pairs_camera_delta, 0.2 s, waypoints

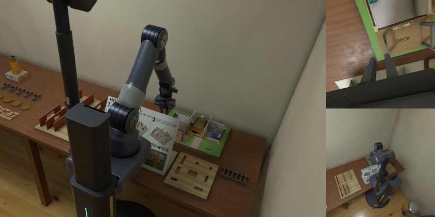R 4 40 1584, -8 81 58, 91 30 -29, 21. Base. Camera 1062, 8 -81 -57

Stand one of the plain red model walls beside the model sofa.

position x=-89 y=-37 z=+23 rotation rx=-0.4 ry=+0.4 rz=+0.5 grip=+5 | base forward=+1 left=+1 turn_left=+0.0
